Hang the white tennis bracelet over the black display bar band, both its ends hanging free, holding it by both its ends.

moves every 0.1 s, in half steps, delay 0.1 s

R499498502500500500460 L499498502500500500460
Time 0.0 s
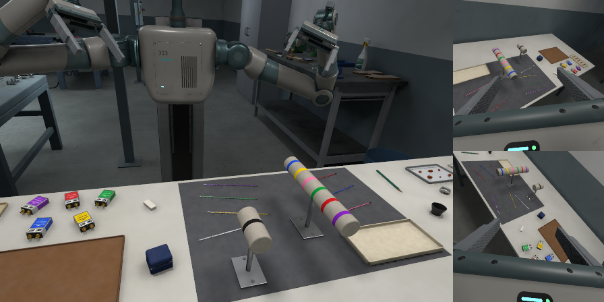C527 R416529444562562451455477414128e310542464 L563530473461546420409466525128e611574561

R507508493500498500460 L496508491500500500460
R520520479503496499460 L493526472502502501460
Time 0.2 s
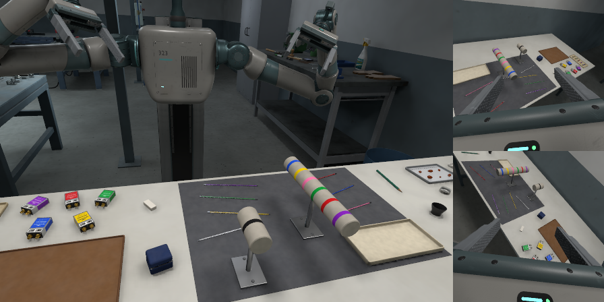C527 R416529444561562451455477414110e310542464 L563530473461546420409465525101e611574561

R537538459506494499460 L488548448501504503460
R553554444508492498460 L481566425502506504460
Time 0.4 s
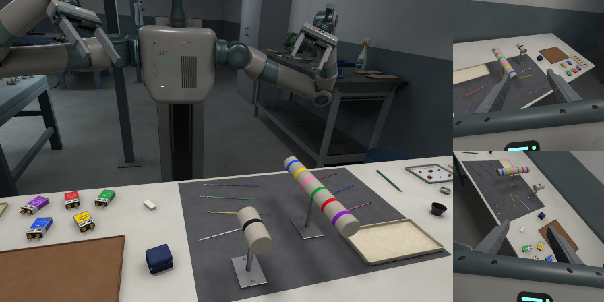C527 R417531442562562452456477413071e311543463 L562532471460546421410465525067e610574561

R566564430510490499474 L476578410502506504478
R575572424510490499500 L469586401502508504500
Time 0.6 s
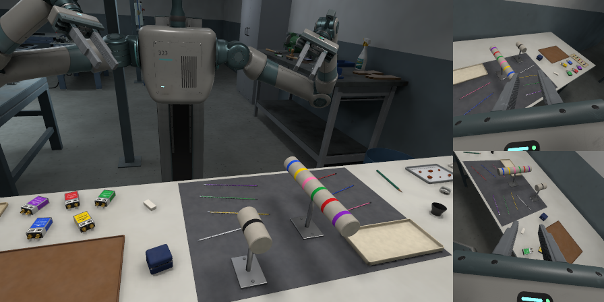C527 R422536437563563455458480412032e314547461 L561538464458546422411464526031e610576560

R578576419511490497500 L465590396502508501500
R582578417511488497500 L462590394502510501500
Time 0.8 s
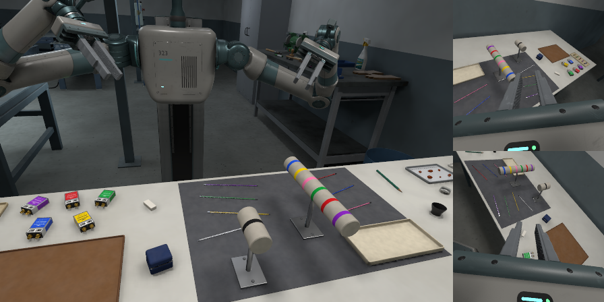C527 R428541431565564459460483410030e319552457 L558545456456547423412463528030e609577560

R582576417511488497500 L459586395503510499500
R581574418509488496500 L458584397502512497500
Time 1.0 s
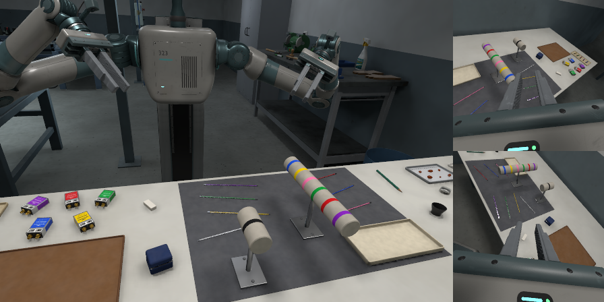C527 R435548424567565464464486408030e325558453 L555552447454547425413462530030e610576558

R579572422508490498500 L458580404504512493500
R574570426507490497500 L460574409504514490500e503488419
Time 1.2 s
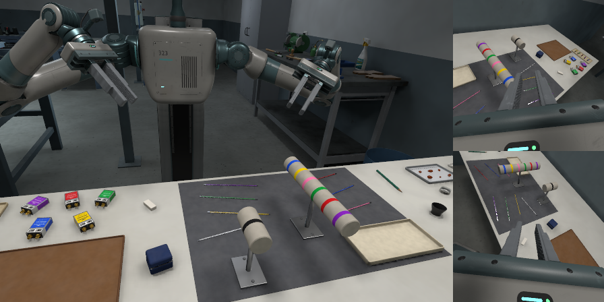C527 R442554417568566469467490406030e331563450 L552559439451549428413462533030e611573555

R572566429507490497500 L461570415505514489500e484526396
R573570427507490497500 L456572412508516484500e468552372
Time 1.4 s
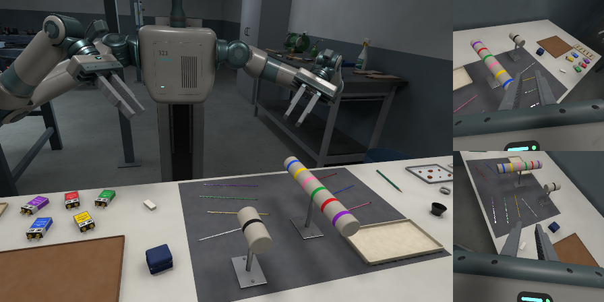C527 R448560411569566472470492405030e336567448 L549565431450551430414464536030e612570550

R578572423505490496500 L449574407508518479500
R582580421505490496500 L446578405512522472500
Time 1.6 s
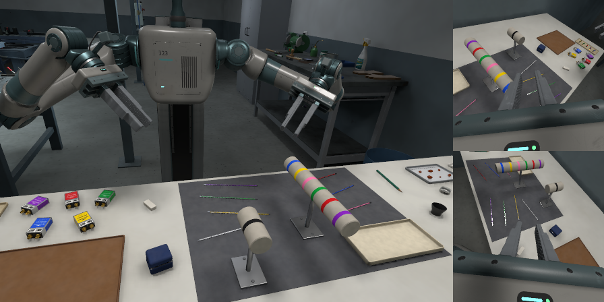C527 R454565405571566476473494404030e342571446 L546572424449555434414467539030e610574541

R583582422506490494500 L444580407514526466500
R580580427503490495500 L446576415516526463500
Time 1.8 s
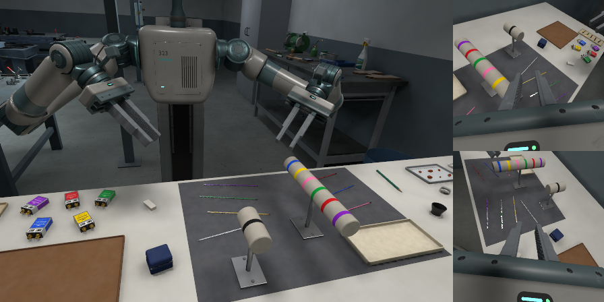C527 R461572399572566479476496403030e348575444 L542578416449561439414472543030e607578529

R574576433503490495500 L452572426517526461500
R567572440500492496500 L457568436518526459500
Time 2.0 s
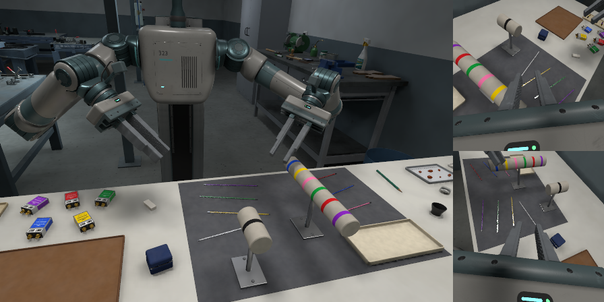C527 R467579393574566483479498402030e354578442 L538585409451568446415478549030e602580517

R561568446500492496500 L464564445519526458500
R555568452500492496500 L467564451519524458500
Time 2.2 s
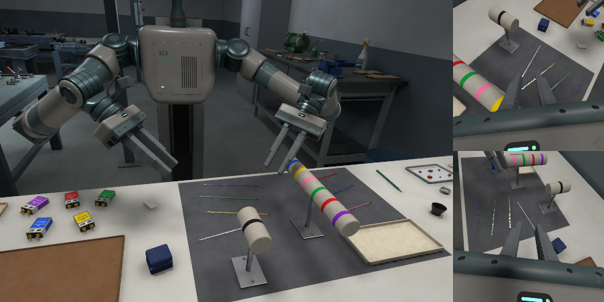C527 R473585388575565486482499402030e360580441 L535591404455576453417485554030e597580506

R553570455500492496500 L470564453519524458500
R555582456499494497500 L471572456520522460500
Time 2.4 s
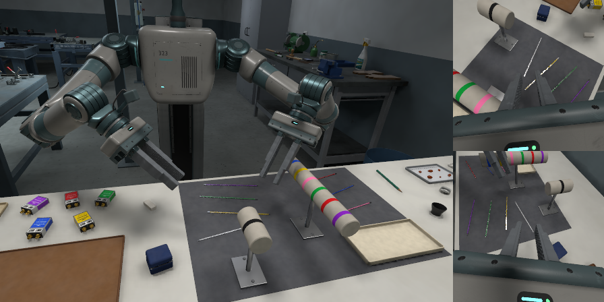C527 R478590384576564488484500401030e365582441 L532596400461583460420491559030e593579497

R558594456499494497500 L471580456520520463500
R557604460 L472586462515516472500
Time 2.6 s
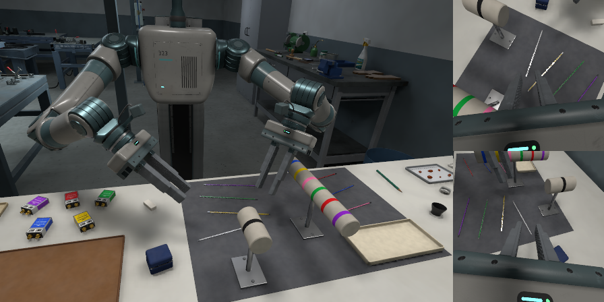C527 R482597380576564490486500401030e370584440 L530602396468589468423496564030e588577489

R550606468 L475586468510510480500
R539596479498500499500 L484578481
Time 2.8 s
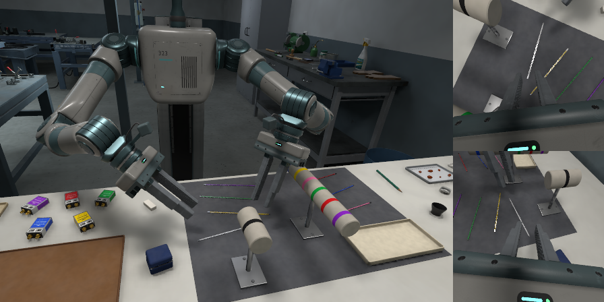C527 R487606377577563491488501401030e376587441 L528609392474593473426498567030e582577483

R528580489 L490564489
R515550495 L495542497
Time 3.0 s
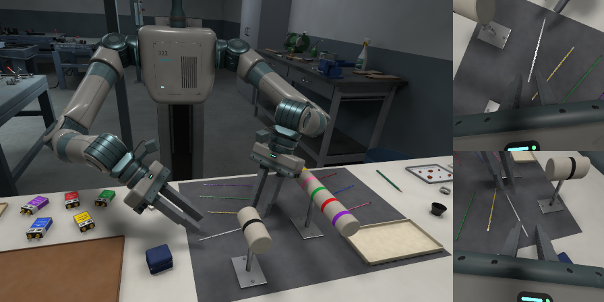C527 R490614375577563491488501401030e380589441 L527616391476594475427499568030e579578480

hold
R500508500
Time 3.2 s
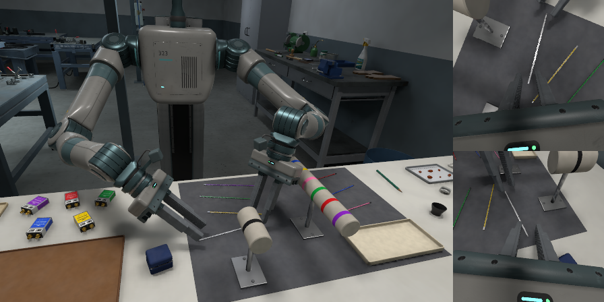C527 R492618375577563491488500401030e382591442 L526619390477594475427500568030e578580481

hold
R499500502
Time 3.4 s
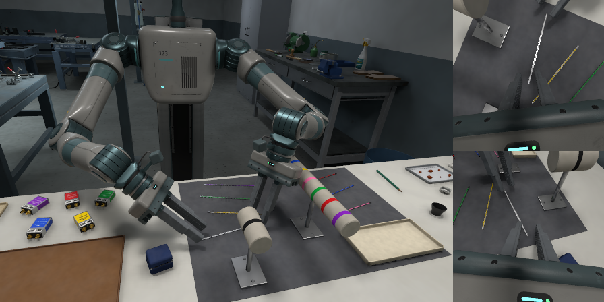C527 R492619375577563491488500401030e382592443 L526620390477594475427500568030e578580481

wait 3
R498494503 L496496502
hold
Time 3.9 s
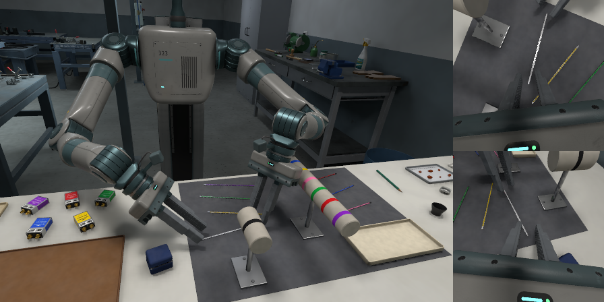C527 R492619375577563490488500401030e383592443 L526620390477594475427500568030e578580481

hold
L498496503
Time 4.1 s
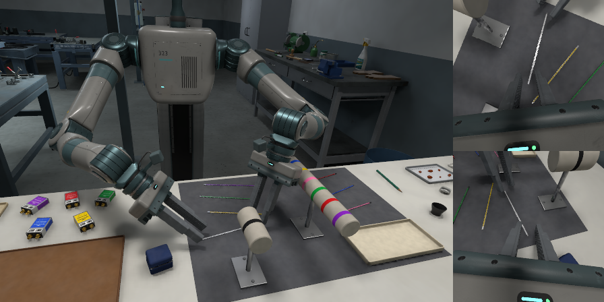C527 R492619375577563490488500401030e382592443 L526620390477594475427500568030e578580481

hold
hold
hold
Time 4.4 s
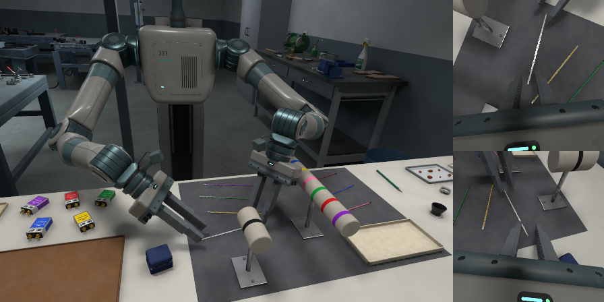C527 R492618375577563490488500401030e382592443 L526620390477594475427500568030e578580481

R499502502 L499502502
R499506502 L501506503
R501512503 L501510503501502498500
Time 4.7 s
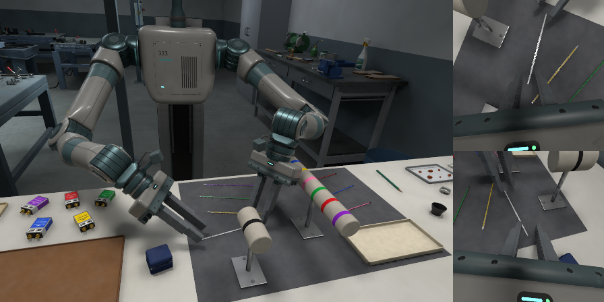C527 R492619375577563490488500401030e382592443 L526620390477594475427500568030e578580481

R502512504 L502512504
R502514504 L501512503
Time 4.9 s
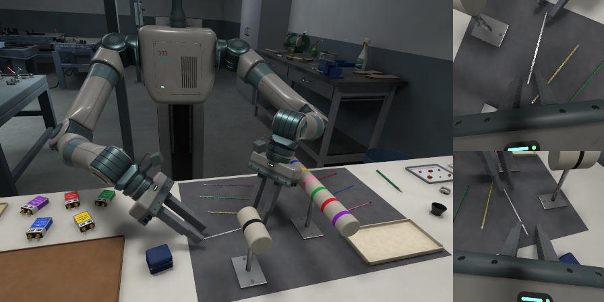C527 R492620375577563490488500401030e383592443 L526621391477594475427500568030e578581481

R501512503 L501514503500500500500
R499512502 L499512502
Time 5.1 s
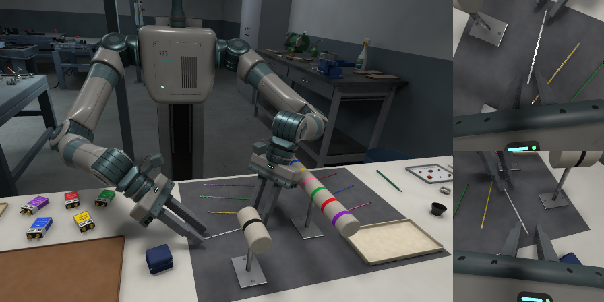C527 R492621375577563490488500401030e383593443 L526622391477594475427500569030e578581481

R499512502 L499514502
R499512502 L499512502
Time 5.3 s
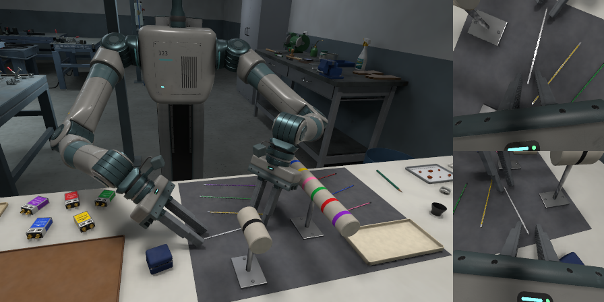C527 R492622375577563490488500401030e383593443 L527623391477594475427500569030e578582481

R499512502 L499512502
R499498502 L499498502
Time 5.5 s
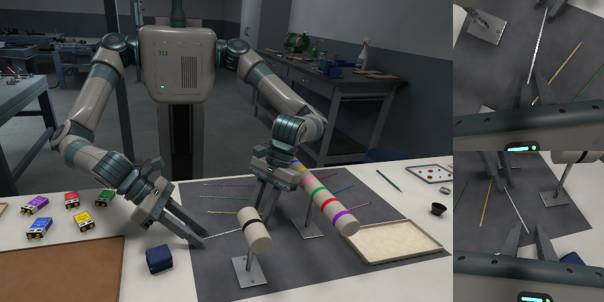C527 R492623375577563490488500401030e383593444 L527624391477594475427500569030e578582482

hold
hold
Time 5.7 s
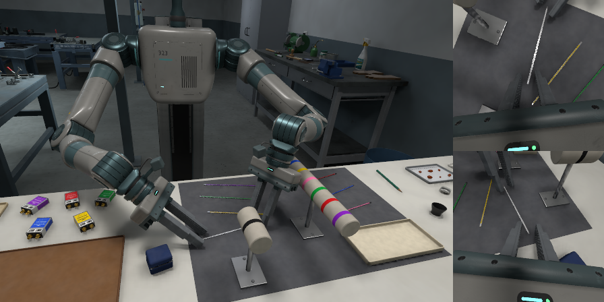C527 R492623375578562490488500401030e383594444 L527624391477594475427500569030e578582482

hold
hold
hold
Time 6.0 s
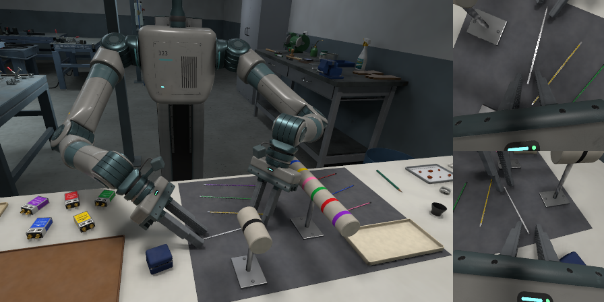C527 R492623375577563490488500401030e383593444 L527624391477594475427500569030e578582482

R499498502500500500470 L499498502500500500470
hold
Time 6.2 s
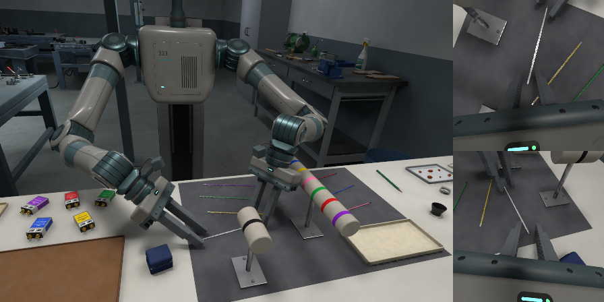C527 R492623375577563490488500401025e383593443 L527624391477594475427500569024e578582482

hold
hold
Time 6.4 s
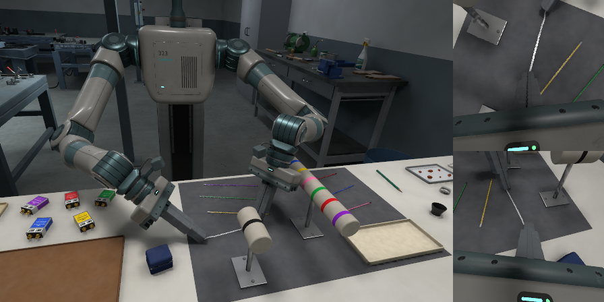C527 R492622375577563490488500401000e383593443 L527624391477594475427500569001e578582482

hold
R498494503 L497492501
R500486504 L496484500
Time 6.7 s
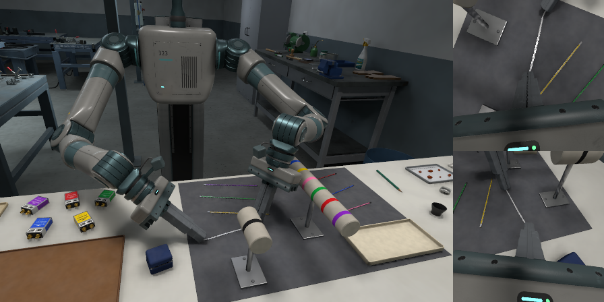C527 R492622375577563490488500401000e383593443 L527624391477594475427500569001e578582482

R502470504 L494468499
R507450504 L491450499
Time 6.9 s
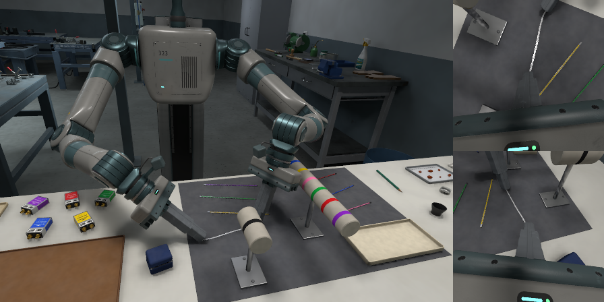C527 R492622375577563490488500401000e383593443 L527623391477594475427500569000e578582481

R509438505 L491438499
R506436506 L493436500
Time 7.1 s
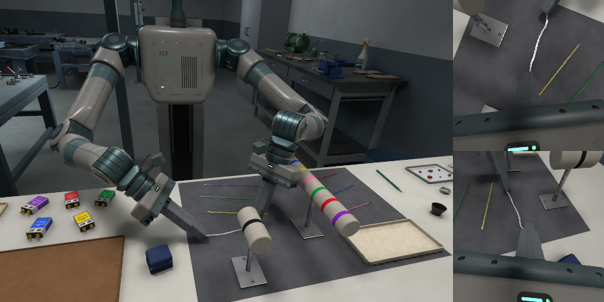C527 R493619375577563490488500401000e383592443 L526620390477594475427500568000e578580480

R501450506 L496448500
R499466502
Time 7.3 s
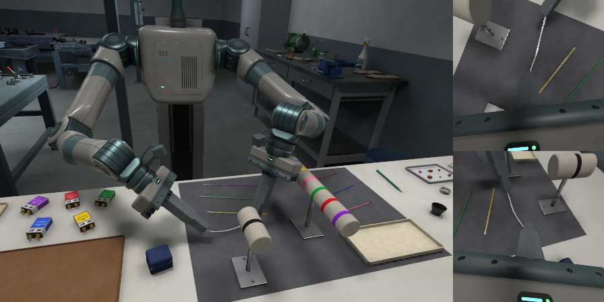C527 R494614376577563490488500401000e383590441 L525615390477594475427500568000e578578479

hold
hold
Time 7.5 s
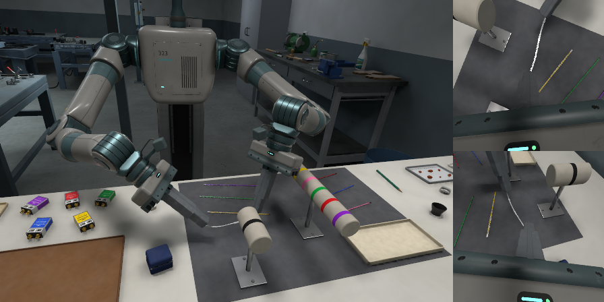C527 R494611376577563490488500401000e383588441 L525612390477594475427500569000e578576478

hold
hold
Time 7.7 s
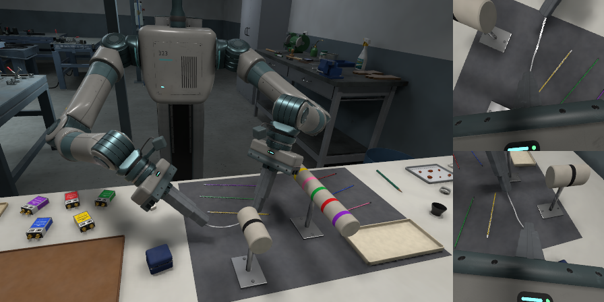C527 R494610375577563490488500401000e383588440 L525612390477594475427500569000e578576478

R498498503
hold
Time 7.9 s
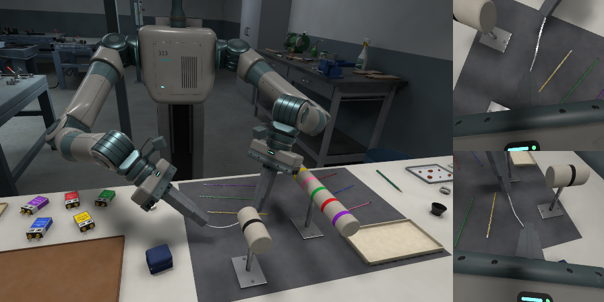C527 R494610375577563490488500401000e383588440 L525612390477594475427500569000e578576478

L498498503
hold
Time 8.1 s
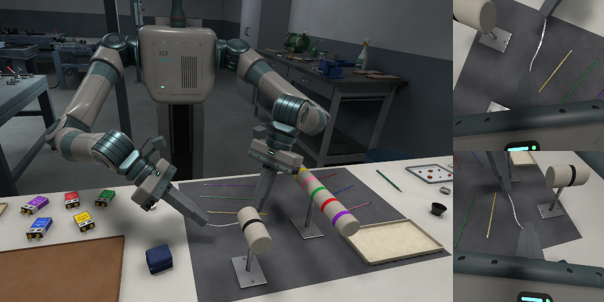C527 R494610376577563490488500401000e383588440 L525612390477594475427500569000e578576478

hold
hold
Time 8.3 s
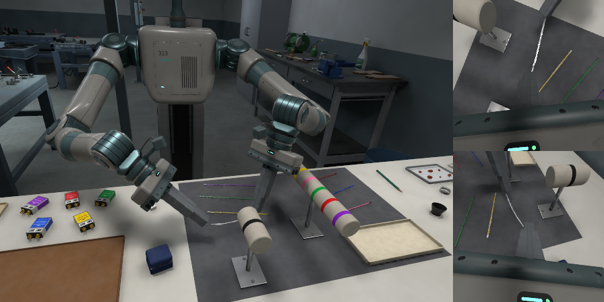C527 R494610376577563490488500401000e383588440 L525612390477594475427500569000e578576478

hold
hold
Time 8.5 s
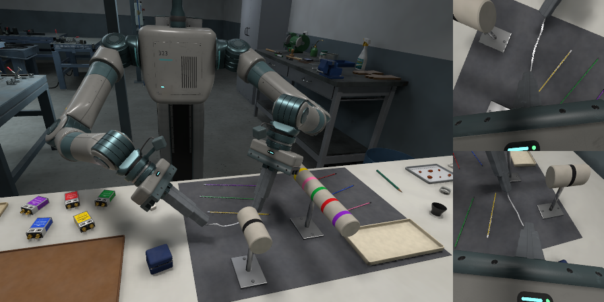C527 R494610376577563490488500401000e383588440 L525612390477594475427500568000e578576478

hold
hold
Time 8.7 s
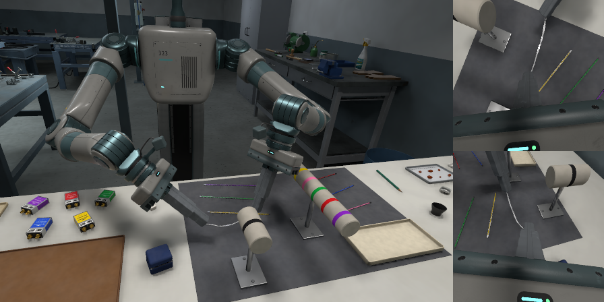C527 R494610376577563490488500401000e383588440 L525612390477594475427500569000e578576478

R501478498 L500478496
R502456492 L502456489
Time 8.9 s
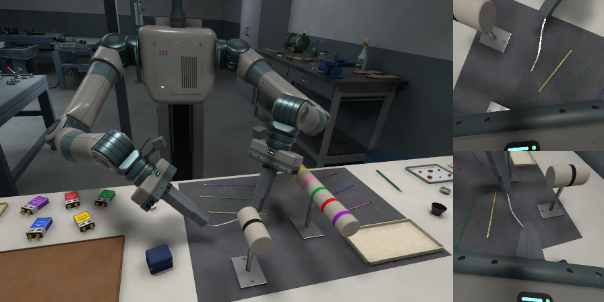C527 R494610376577563490488500401000e383588440 L525612390477594475427500569000e578576478

R504426486 L505426480495498504500
R503408483 L509406475491494506500
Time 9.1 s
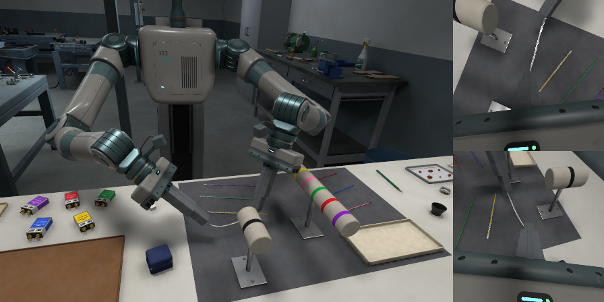C527 R494608375577563490488500401000e383587440 L525609389477594475427500569000e578575477

R506394483498502499500 L513392468485490509500
R506386483 L513384463480488513500
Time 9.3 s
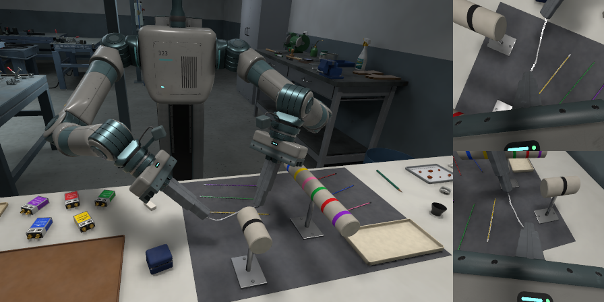C527 R494602373577563490488500401000e384583438 L526603387476593474426500568000e578572476

R508382479499504497500 L515382457478488517500
R508384472 L516384451476488516500
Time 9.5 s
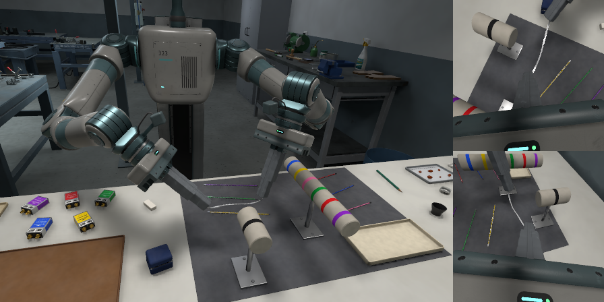C527 R495593372577563490487500401000e385578435 L527594384474591468424501565000e579568475

R512396458499504497500 L521396440476486516500
R517414442 L522412429476486516500e487478480
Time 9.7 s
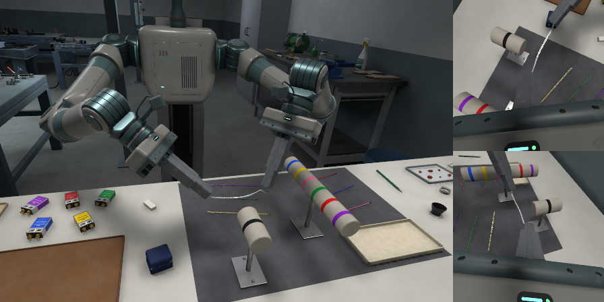C527 R496584370578562489486500401000e386572433 L529585381470587462422501563000e580565475

R520444430 L523440420479488515500e479490477
R521470424498504499500 L523468418480490513500
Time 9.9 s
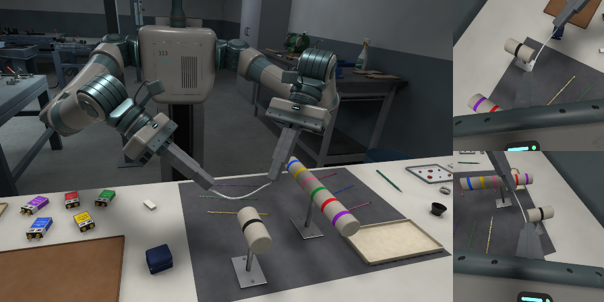C527 R497576366578562488485500401000e390566431 L531577375468583455420502560000e579563474

R520494425 L522492422483490513500
R518510433498504499500 L520510433484490511500
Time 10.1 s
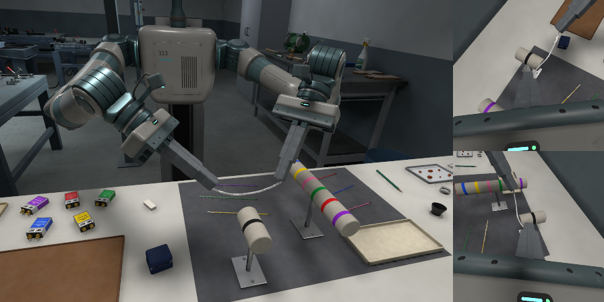C527 R499573359578562488485500401000e396560430 L533574368466580450418501557000e578563472

R513528452 L516528451485490509500
R507544469498504499500 L509542470485490509500
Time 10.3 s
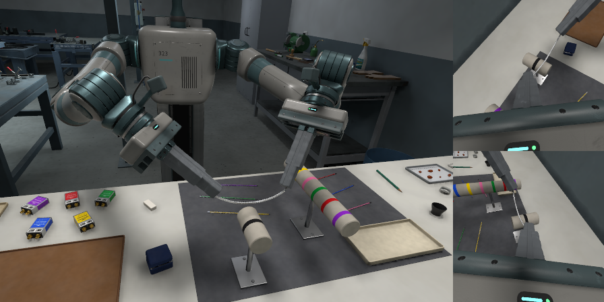C527 R501573353578561488484500401000e402556429 L534574362465576446417501555000e576563471

R501556487 L504552486485490509500
R499560494 L500558496485492509500
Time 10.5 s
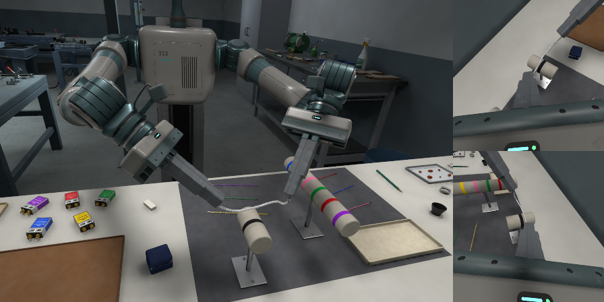C527 R502576350578561487484500401000e405555430 L536577359464573442415500553000e576566472

R500560500 L497560501486492508500
R501560503500502500500 L494560501489494507500
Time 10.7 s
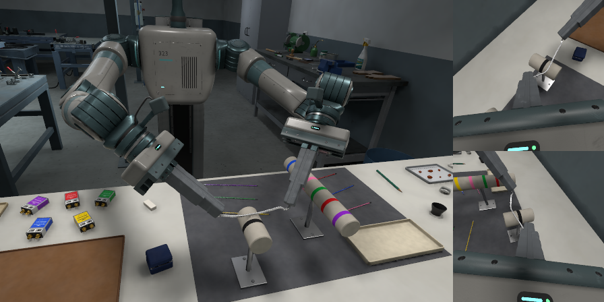C527 R502581349578561486483500401000e405557430 L536582358464570438414500551000e577571475

R504560505 L490558501492496505500
R509558508500502500500 L485556498
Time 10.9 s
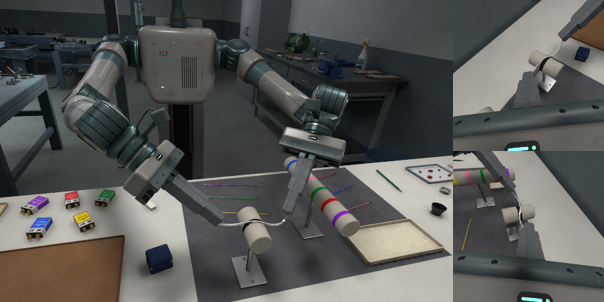C527 R502586349578561486483500402000e406560431 L536587358464567435413500549000e578576478

R516552508 L479552496
R520546510 L474544496
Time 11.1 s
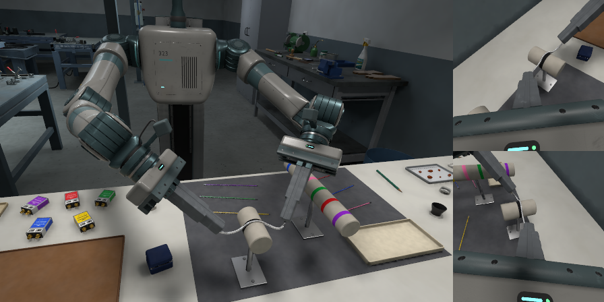C527 R503591349578561486482500402000e406562431 L535592358464565434412500548000e578580480

R521534508 L474536496
R518526509 L476524497
